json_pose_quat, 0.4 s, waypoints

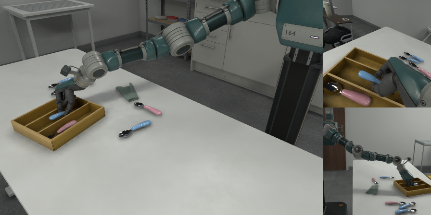R 724 -533 36, 37 7 -93, 22 -98 1, 8, tips 16 27 123, 16 55 127, 6 44 74, -10 40 67, -22 39 60. Camera 1033 264 535, -61 -59 -52, -70 72 1
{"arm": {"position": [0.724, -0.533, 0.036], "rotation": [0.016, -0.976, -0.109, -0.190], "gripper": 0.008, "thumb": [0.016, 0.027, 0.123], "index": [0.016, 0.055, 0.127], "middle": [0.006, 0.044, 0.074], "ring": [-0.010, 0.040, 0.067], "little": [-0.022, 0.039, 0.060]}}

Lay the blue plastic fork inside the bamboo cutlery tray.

{"arm": {"position": [0.724, -0.533, 0.037], "gripper": 0.011, "thumb": [0.016, 0.020, 0.123], "index": [0.016, 0.056, 0.127], "middle": [0.006, 0.044, 0.075], "ring": [-0.010, 0.040, 0.066]}}
